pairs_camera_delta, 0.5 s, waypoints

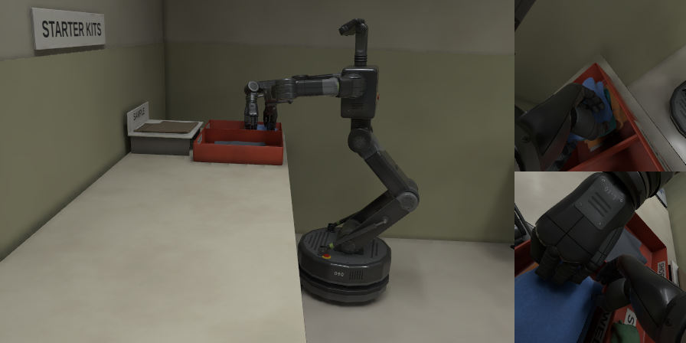R -18 -239 2564, -4 92 39, 6 39 -92, 24, tips 14 27 124, 21 67 125, 4 67 125, -12 65 122, -27 67 109. L 85 -234 2558, -4 96 29, -6 29 -96, 24, tips 15 -27 124, 21 -66 125, 4 -66 125, -13 -67 121, -27 -69 109. Base. Camera 602, 4 -96 -29

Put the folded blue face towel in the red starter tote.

R: position x=+1 y=-21 z=-10 rotation rx=-0.1 ry=+0.0 rz=+0.0 grip=-1 thumb thumb_x=+0 thumb_y=+1 thumb_z=+0 index index_x=+0 index_y=-1 index_z=+0 middle middle_x=+0 middle_y=-1 middle_z=+0 ring ring_x=+0 ring_y=+1 ring_z=+0 little little_x=+0 little_y=+1 little_z=+0 | L: position x=+1 y=-22 z=-11 grip=-1 thumb thumb_x=+0 thumb_y=+0 thumb_z=+0 index index_x=+0 index_y=+0 index_z=+0 middle middle_x=+0 middle_y=+0 middle_z=+0 ring ring_x=+0 ring_y=+1 ring_z=+0 little little_x=+0 little_y=+0 little_z=+0 | base forward=+0 left=+0 turn_left=+0.0
